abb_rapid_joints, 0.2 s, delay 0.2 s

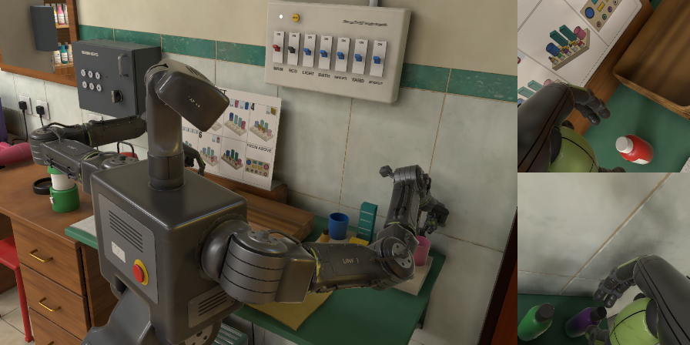R joints 71 16 -46 55 27 -74 41, 722 -191 944, 8 3 -100, 96 -26 7, 28, tips 15 25 124, 24 68 125, 6 69 125, -10 40 66, -22 39 59. L joints 86 101 -81 113 91 -57 2, 389 462 972, 0 0 -100, -98 18 0, 59, tips 14 -10 124, 24 -84 125, 6 -84 125, -10 -40 66, -22 -39 59. Torso joints 383. Base. Camera -384 -651 1559, 65 66 -39, 72 -69 4
T_ROB_R: MoveAbsJ [71.2,15.7,-46.0,54.7,26.6,-74.3,40.9], vmax, fine, tool0;
T_ROB_R: g_MoveTo 28.0;
T_ROB_R: Set_thumb [15.2,25.4,124.1];
T_ROB_R: Set_index [23.6,68.1,125.3];
T_ROB_R: Set_middle [6.4,68.6,125.0];
T_ROB_R: Set_ring [-10.0,40.0,65.7];
T_ROB_R: Set_little [-21.6,39.4,59.4];
T_ROB_L: MoveAbsJ [86.2,101.3,-81.4,113.0,91.2,-57.2,1.9], vmax, fine, tool0;
T_ROB_L: g_MoveTo 58.9;
T_ROB_L: Set_thumb [14.5,-10.0,124.3];
T_ROB_L: Set_index [24.0,-83.7,125.1];
T_ROB_L: Set_middle [5.9,-84.1,125.2];
T_ROB_L: Set_ring [-9.9,-40.5,65.8];
T_ROB_L: Set_little [-21.6,-39.1,59.1];
Set_torso [382.6];
Set_base [0.0,0.0,0.0];

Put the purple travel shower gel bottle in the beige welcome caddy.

T_ROB_R: MoveAbsJ [70.9,15.9,-46.0,55.0,26.5,-74.2,41.1], vmax, fine, tool0;
T_ROB_R: g_MoveTo 19.7;
T_ROB_R: Set_thumb [15.2,29.4,124.2];
T_ROB_R: Set_index [23.6,63.1,125.3];
T_ROB_R: Set_middle [6.4,63.6,125.0];
T_ROB_R: Set_ring [-10.0,40.1,65.8];
T_ROB_R: Set_little [-21.4,39.4,59.4];
T_ROB_L: Set_thumb [14.5,-10.1,124.3];
T_ROB_L: Set_index [24.0,-83.8,125.1];
T_ROB_L: Set_middle [5.8,-84.2,125.2];
T_ROB_L: Set_ring [-9.9,-40.6,65.8];
T_ROB_L: Set_little [-21.2,-39.5,58.9];
Set_base [0.1,0.0,0.0];
